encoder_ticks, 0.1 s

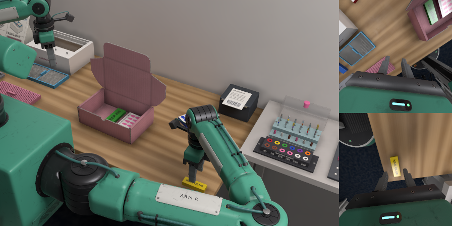R joints 91 82 -89 129 92 -91 -43, 414 -384 61, -1 0 -100, 100 1 -1, 44. L joints 105 54 -89 105 106 -95 6, 551 263 186, -1 -11 -99, -73 -68 8, 34. Torso joints 500. Base. Camera -449 -711 993, 71 35 -61, 47 -88 4
3086,2979,1033,3519,3089,1007,1555,44,3244,2663,1032,3246,3257,962,2115,34,500,0,0,2048

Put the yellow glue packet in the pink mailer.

3061,2979,1021,3518,3064,1033,1554,37,3244,2662,1032,3246,3257,962,2115,34,500,0,0,2048
